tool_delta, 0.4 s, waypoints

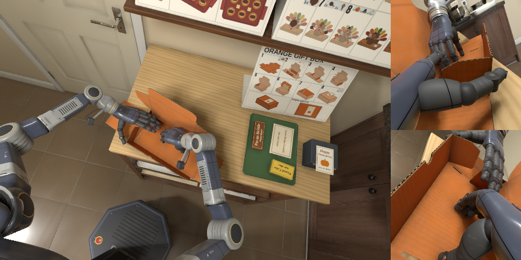R -7 950 282, 0 100 1, -86 -1 52, 79, tips 14 -1 124, 21 94 126, 3 93 125, -12 95 122, -28 95 107. L -157 951 346, 38 88 -30, -87 45 20, 96, tips 97 -30 89, 27 -143 97, 4 -153 102, -17 -144 98, -37 -123 86. Base. Camera 1876, 9 93 35, 100 -9 0

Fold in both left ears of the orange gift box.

R501498511501501499499t500501501i500500500m500500501r500500500l500500500 L503506508499502499500t501497499i500500500m500500500r500500500l498503503 B500500500
